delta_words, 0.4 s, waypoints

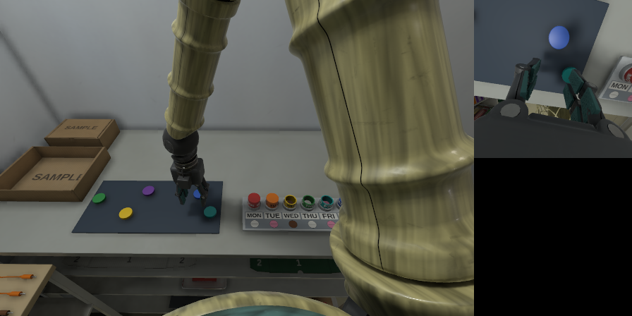R -137 552 425, 0 100 0, 99 0 -11, 54. Base. Head -24 42. Camera 638, 0 67 74, 100 0 0

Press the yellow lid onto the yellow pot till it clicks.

R left 164 up 1 near 12 tipaway 0 B500500500 E501500
